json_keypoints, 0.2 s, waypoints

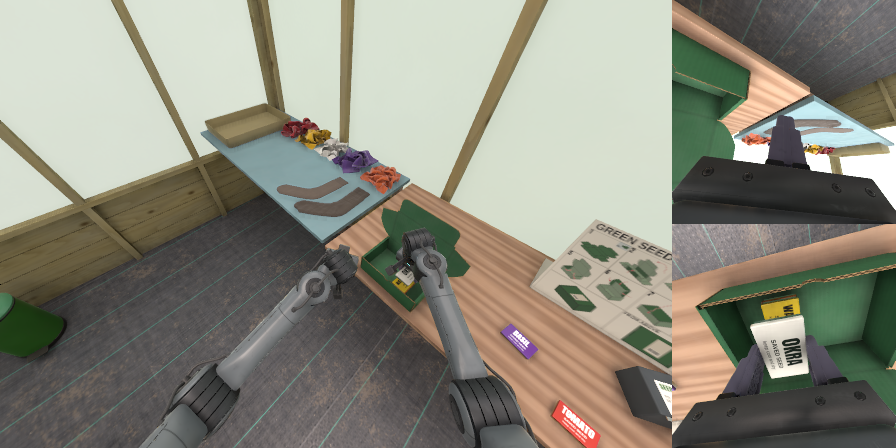R 676 -227 94, 14 -15 -98, 72 70 0, 55. L 680 12 161, 65 -1 -76, 18 97 14, 0. Base. Camera 239 5 801, 68 4 -74, 6 -100 0
{"right": {"points": [658.7, -208.4, 211.5, 649.3, -252.7, 94.2, 702.8, -200.5, 94.0]}, "left": {"points": [601.1, 13.4, 251.5, 681.3, 21.8, 162.1, 677.8, 2.4, 159.3]}, "base": [0.0, 0.0, 0.000]}

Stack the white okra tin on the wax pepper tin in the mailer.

{"right": {"points": [660.8, -207.0, 175.4, 653.3, -249.2, 58.1, 702.5, -200.9, 57.8]}, "left": {"points": [600.7, 13.3, 251.3, 680.9, 21.7, 161.8, 677.3, 2.2, 159.1]}}
